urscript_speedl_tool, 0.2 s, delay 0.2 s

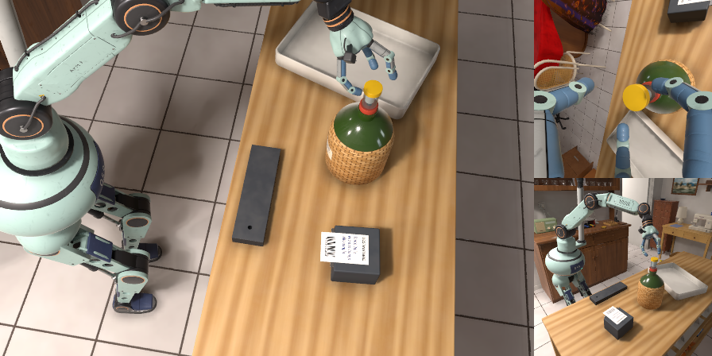R 237 1015 824, 54 78 -31, -67 62 40, 78, tips 0 -47 146, 40 24 147, -41 23 146. Base. Camera 1381, 0 87 49, 100 0 0

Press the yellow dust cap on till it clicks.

speedl(in_tool([0.097, 0.045, -0.130, 0.00, 0.00, 0.00]), a=5)
rq_move(112)
set_thumb([0.000, 0.000, 0.000])
set_index([0.000, 0.000, 0.000])
set_middle([0.000, 0.000, 0.000])
set_base([0.000, 0.000, 0.00])
